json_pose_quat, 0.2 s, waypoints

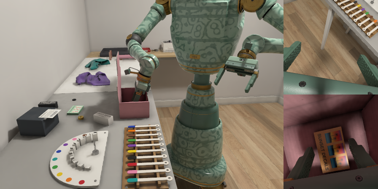R 501 -169 33, 22 -30 -93, -80 -60 0, 67. L 452 268 185, 75 -15 -64, -18 -98 2, 110. Base. Camera 1296 428 468, -76 -53 -37, -56 83 -2
{"right": {"position": [0.501, -0.169, 0.033], "rotation": [0.087, 0.878, -0.438, 0.171], "gripper": 0.067}, "left": {"position": [0.452, 0.268, 0.185], "rotation": [0.047, 0.903, -0.079, 0.419], "gripper": 0.110}, "base": [0.000, 0.000, 0.000]}

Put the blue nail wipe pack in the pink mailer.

{"right": {"position": [0.505, -0.173, 0.062], "rotation": [0.087, 0.878, -0.438, 0.172]}}
